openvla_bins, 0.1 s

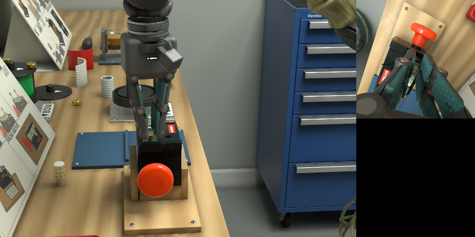R -46 8 966, 0 93 37, -97 9 -23, 12. Camera 525, 0 -93 -38

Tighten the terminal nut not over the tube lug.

128 128 128 127 169 143 0
